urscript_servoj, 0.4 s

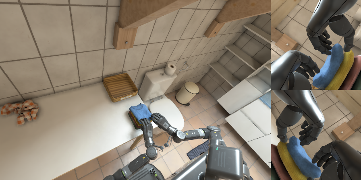R joints 29 56 -65 138 -39 -53 65, 430 -125 96, 79 6 -61, 52 48 71, 32, tips 15 23 124, 21 71 126, 4 71 125, -13 71 122, -28 73 109. L joints 33 22 -72 126 -41 -69 46, 429 -35 95, 79 -6 -62, -52 47 -71, 32, tips 15 -23 124, 21 -70 125, 4 -70 125, -13 -71 122, -28 -73 110. Torso joints 248. Base. Camera 198 408 994, 45 -46 -76, -48 -85 23
servoj([0.5140, 0.9775, -1.1310, 2.4054, -0.6887, -0.9295, 1.1262]) # right
rq_move(169) # right
set_thumb([0.015, 0.023, 0.124]) # right
set_index([0.021, 0.071, 0.126]) # right
set_middle([0.004, 0.071, 0.125]) # right
set_ring([-0.013, 0.071, 0.122]) # right
set_little([-0.028, 0.073, 0.109]) # right
servoj([0.5836, 0.3766, -1.2643, 2.2027, -0.7113, -1.1959, 0.8064]) # left
rq_move(170) # left
set_thumb([0.015, -0.023, 0.124]) # left
set_index([0.021, -0.070, 0.125]) # left
set_middle([0.004, -0.070, 0.125]) # left
set_ring([-0.013, -0.071, 0.122]) # left
set_little([-0.028, -0.073, 0.110]) # left
set_torso([0.248])
set_base([0.000, 0.000, 0.0000])

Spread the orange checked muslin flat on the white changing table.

servoj([0.4873, 0.9996, -1.1359, 2.4608, -0.6810, -0.9634, 1.1139]) # right
rq_move(170) # right
set_ring([-0.013, 0.072, 0.122]) # right
set_little([-0.027, 0.073, 0.109]) # right
servoj([0.5672, 0.3739, -1.2866, 2.2494, -0.7189, -1.2431, 0.7828]) # left
rq_move(165) # left
set_thumb([0.015, -0.022, 0.124]) # left
set_index([0.021, -0.071, 0.125]) # left
set_middle([0.004, -0.071, 0.125]) # left
set_ring([-0.013, -0.072, 0.122]) # left
set_base([0.000, 0.000, 0.0002])
